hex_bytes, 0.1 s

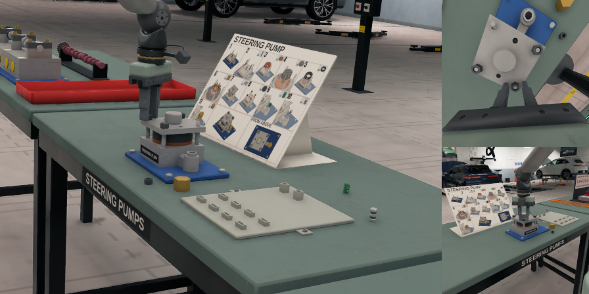R -140 356 1625, 0 100 0, -46 0 -89, 28. Base. Camera 460, 2 25 97, 100 -7 0

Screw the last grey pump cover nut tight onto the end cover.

8148177B9800800800BFB800800800
